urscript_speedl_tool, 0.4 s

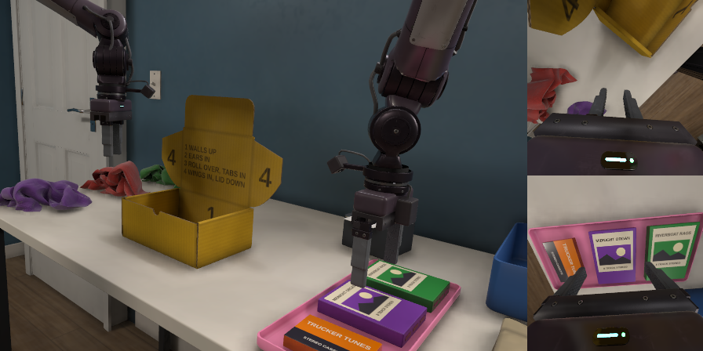R 187 243 580, 0 100 0, 63 0 78, 108. L -354 148 964, 0 100 0, -14 0 -99, 30. Base. Camera 330, 1 19 98, 100 -6 0

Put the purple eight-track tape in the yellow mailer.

speedl(in_tool([-0.005, -0.003, 0.092, 0.00, 0.00, 0.00]), a=5) # right
rq_move(4) # right
speedl(in_tool([-0.001, 0.000, -0.001, 0.00, 0.00, 0.00]), a=5) # left
rq_move(185) # left
set_base([0.000, 0.000, 0.000])
